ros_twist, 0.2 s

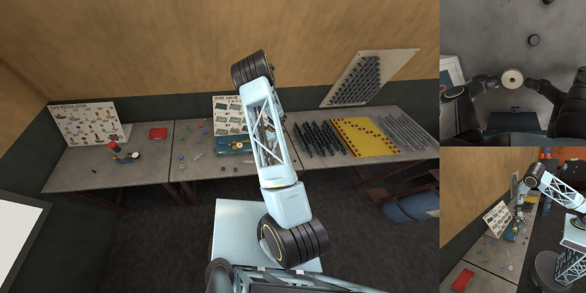R 673 -85 863, 0 0 -100, -99 -12 0, 42, tips 0 -34 158, 30 124 157, 0 31 160, -30 125 157. Base. Camera 11 209 1770, 56 4 -83, 7 -100 0

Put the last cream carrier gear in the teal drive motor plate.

twist: {linear: {x: 0.000, y: 0.000, z: 0.000}, angular: {x: 0.00, y: 0.00, z: 0.00}}
gripper: {position: 0.035}
thumb: {thumb_x: 0.000, thumb_y: 0.025, thumb_z: 0.000}
index: {index_x: 0.000, index_y: 0.000, index_z: 0.000}
middle: {middle_x: 0.000, middle_y: -0.021, middle_z: 0.000}
ring: {ring_x: 0.000, ring_y: 0.000, ring_z: 0.000}
cmd_vel: {linear: {x: 0.000, y: 0.000}, angular: {z: 0.00}}
